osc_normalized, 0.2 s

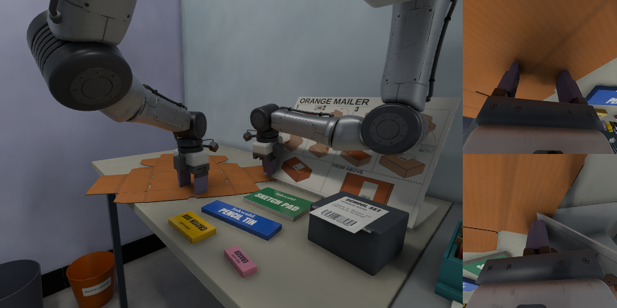R 365 -235 34, 2 -19 -98, 4 -98 19, 0. L 450 8 16, 0 -3 -100, -100 -2 0, 67. Base. Camera -85 368 260, 70 -67 -23, -69 -72 1

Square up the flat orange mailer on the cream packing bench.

[0.000, 0.000, 0.000, 0.000, 0.000, 0.000, 1.00, 0.002, 0.030, 0.000, 0.000, 0.000, 0.000, -0.44, 0.000, 0.000, 0.000]
